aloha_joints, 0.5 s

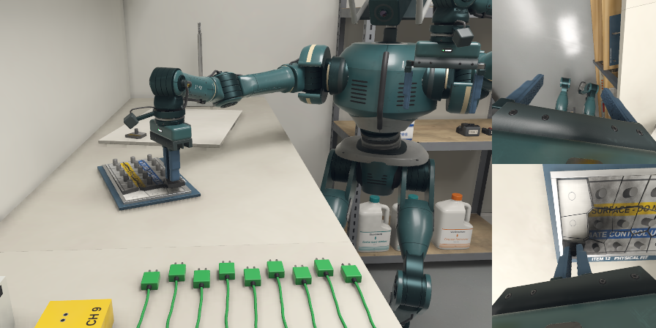R joints 83 38 -61 45 -112 103 35, 597 -415 50, -1 -1 -100, -53 -85 1, 11. L joints 126 27 -105 81 -59 98 -128, 481 129 226, 0 0 -100, 0 -100 0, 110. Torso joints 246. Base. Camera 1433 73 391, -89 -33 -31, -35 94 0
[2.197, 0.468, -1.828, 1.410, -1.032, 1.703, -2.236, 1.00, 1.449, 0.668, -1.068, 0.778, -1.957, 1.800, 0.603, 0.10, 0.246, 0.000, 0.000, 0.000]

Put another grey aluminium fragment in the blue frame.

[2.197, 0.468, -1.828, 1.410, -1.032, 1.703, -2.236, 1.00, 1.430, 0.685, -1.064, 0.810, -1.954, 1.783, 0.608, 0.00, 0.246, 0.000, 0.000, 0.000]
